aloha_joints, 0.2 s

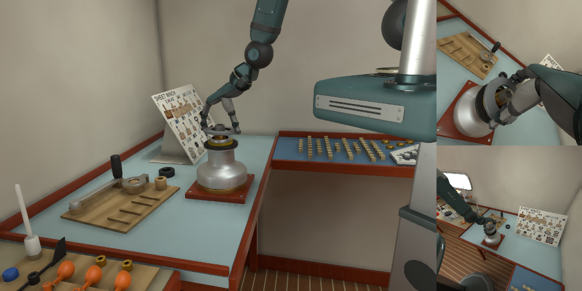R joints -34 29 135 -22 0, 426 265 195, 1 1 -100, 83 56 2, 96, tips 15 -11 123, 21 100 125, 4 101 126. Torso joints 769. Base. Camera -328 659 408, 85 -44 -30, -47 -88 -4
[-0.592, 0.506, 2.348, -0.376, -0.001, 1.00, 0.015, -0.011, 0.123, 0.021, 0.100, 0.125, 0.004, 0.101, 0.126, 0.769, 0.000, 0.000, 0.000]

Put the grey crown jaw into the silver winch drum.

[-0.595, 0.524, 2.345, -0.395, -0.002, 0.85, 0.016, 0.010, 0.127, 0.020, 0.082, 0.127, 0.004, 0.097, 0.126, 0.769, 0.000, 0.000, 0.000]
